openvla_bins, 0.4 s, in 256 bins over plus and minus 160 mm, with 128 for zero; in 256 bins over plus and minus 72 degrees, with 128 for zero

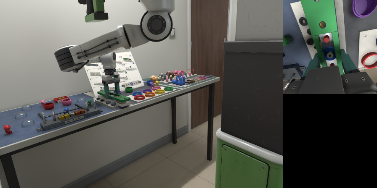R -170 3 1188, 6 96 28, 77 -23 60, 58. Base. Camera 1171, -7 -96 -27

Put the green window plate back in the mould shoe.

125 110 120 128 129 128 129 128 128 128
